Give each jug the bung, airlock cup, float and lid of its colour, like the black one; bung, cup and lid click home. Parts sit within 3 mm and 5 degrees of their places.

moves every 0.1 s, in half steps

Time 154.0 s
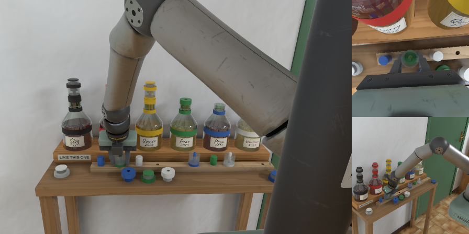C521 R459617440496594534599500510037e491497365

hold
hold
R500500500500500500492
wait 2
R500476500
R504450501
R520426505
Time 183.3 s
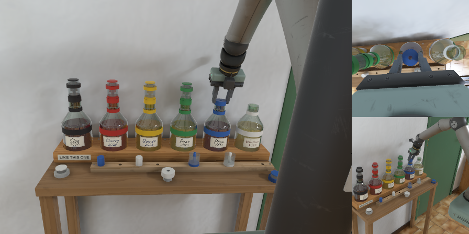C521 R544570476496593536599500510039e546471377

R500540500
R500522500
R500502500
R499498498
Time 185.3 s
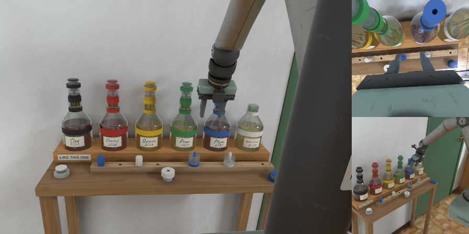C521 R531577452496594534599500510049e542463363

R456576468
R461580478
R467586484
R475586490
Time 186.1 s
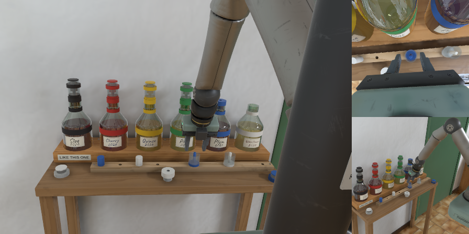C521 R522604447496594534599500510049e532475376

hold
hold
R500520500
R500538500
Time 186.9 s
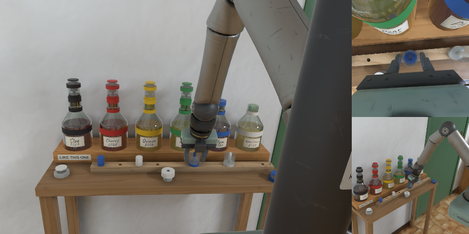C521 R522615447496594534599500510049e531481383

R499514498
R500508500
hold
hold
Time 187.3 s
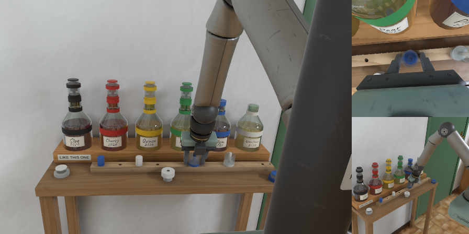C521 R522617447496594534599500510049e531482384

R500500500500500500482
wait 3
R500500500500500500492
hold
hold
R500476500
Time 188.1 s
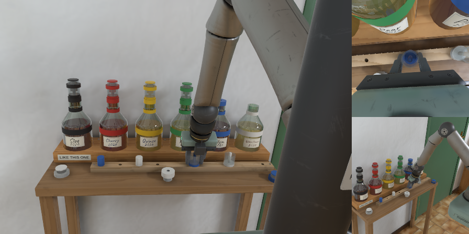C521 R522617447496594534599500510037e531482384

R500450500
R504424501
R510410506
R515402510
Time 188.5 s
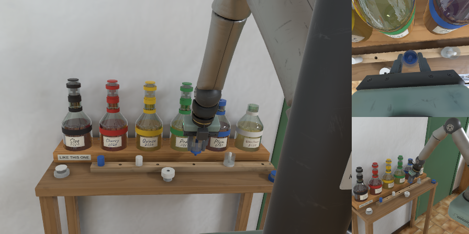C521 R523602447496594534599500510037e533473375

R521402515
R526404520
R528408526
R532410533
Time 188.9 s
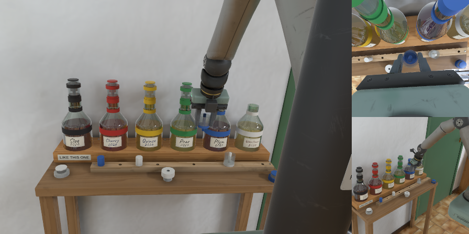C521 R528580452496594534599500510037e539465364

R535414538
R538420548
R542430557
R546448568e508512529
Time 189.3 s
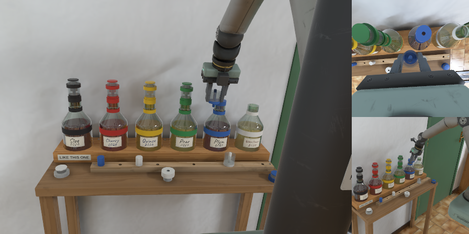C521 R537562462496594534599500510037e545463363

R543468573
R529490562
R518504543
R506504521
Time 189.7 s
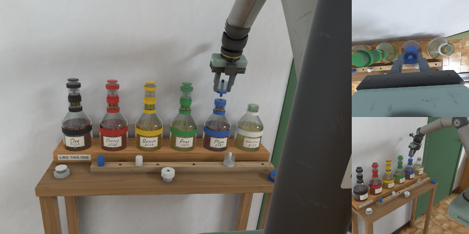C521 R544559475496594534599500510037e546468372

R502502506
hold
hold
R500510500
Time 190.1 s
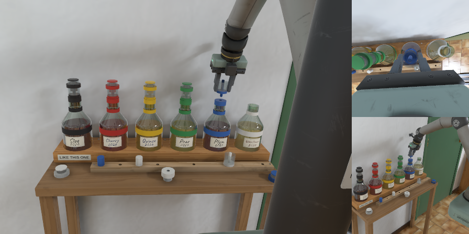C521 R544559476496594534599500510037e546468373

R500518500
R500520500
R500516500
R500520500
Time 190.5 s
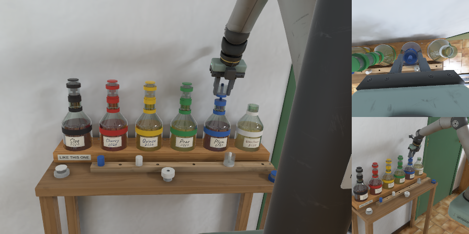C521 R544563476496594534599500510037e545469374

R500526500
R500526500
R500524500
R500534500
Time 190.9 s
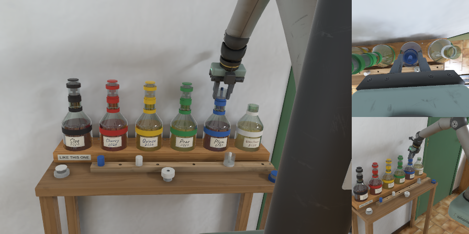C521 R544566476496593535599500510037e545470375

R500542500
R500542500
R500538500
R500520500
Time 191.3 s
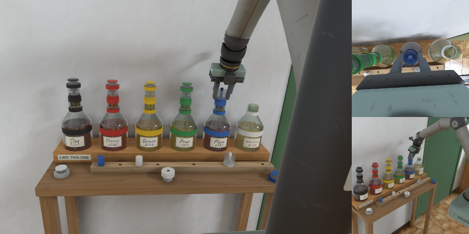C521 R544566476496593536599500510037e545470375

R500502500
R500498500
R502496499
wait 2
R500500500500500500500
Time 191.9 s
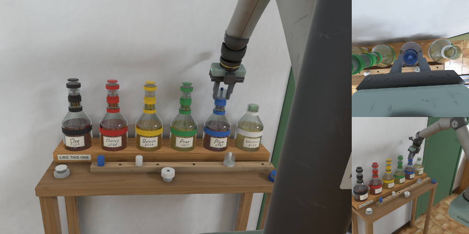C521 R544566476496594535599500510037e546470375

hold
hold
hold
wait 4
R500500500500500500513
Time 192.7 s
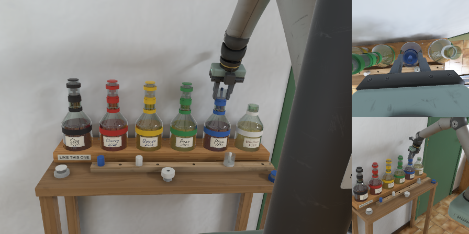C521 R544566476496594535599500510037e546470375

hold
hold
hold
R501498496
R502486477498500499500
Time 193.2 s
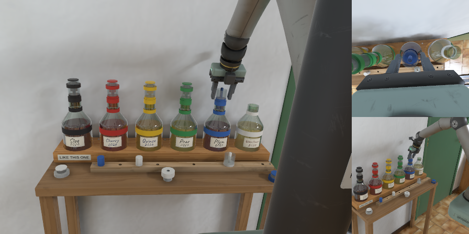C521 R544566476496594535599500510050e546470375

R498476455
R476476436
R451486426498500501484
R428500433
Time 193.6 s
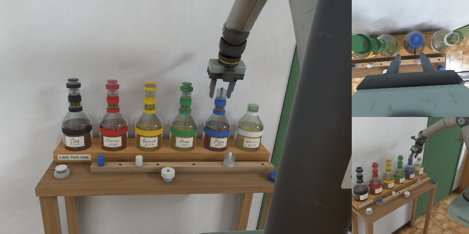C521 R539561463496594534599500510036e545463363

R414514445
R406524453
R406526459
R404530466
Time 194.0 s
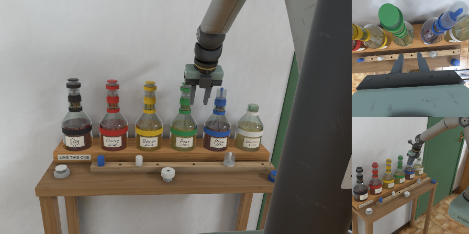C521 R519566452496594534599500510034e538462357

R402532469
R401534471
R402536475
R403536479
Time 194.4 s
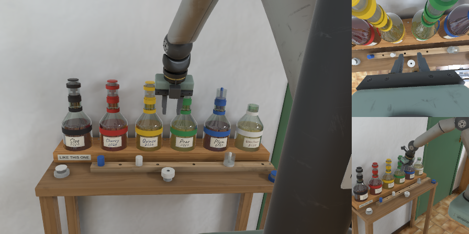C521 R497573445497594534599500510034e526465357

R402538481
R402540481
R405540485
R405542486
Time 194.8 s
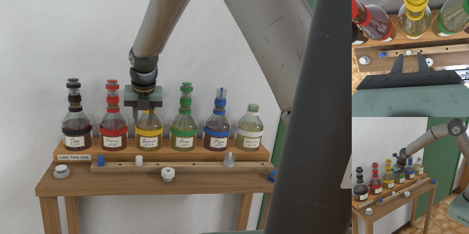C521 R476582441497594534599500510034e513473358

R404546489
R406552490
R411556491
R416562496
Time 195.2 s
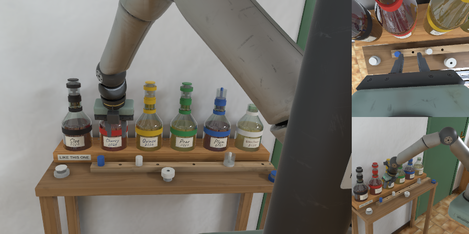C521 R455593439497594533599500510034e499485359

R427566497
R454558498
R479542499
R494520500
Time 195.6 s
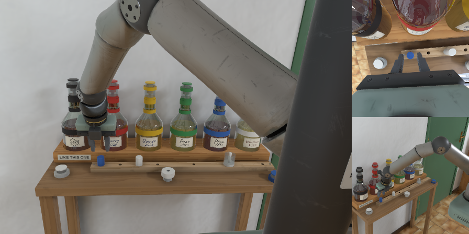C521 R444606438497594534599500510034e490496361

hold
hold
hold
R501514502
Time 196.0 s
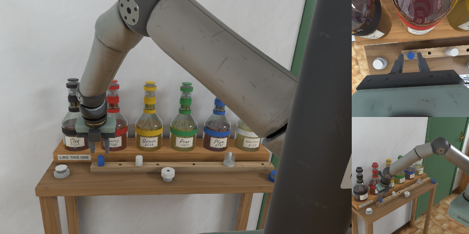C521 R443606438496594534599500510034e490496361

R501526502
R501528502
R502522499
R500514500
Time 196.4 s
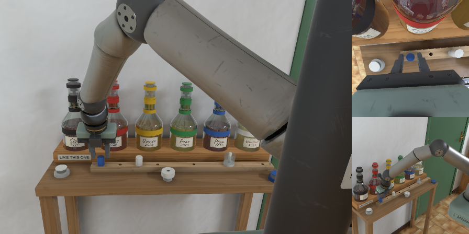C521 R444612439496594534599500510034e488500363

R499508498
hold
hold
R500500500500500500485
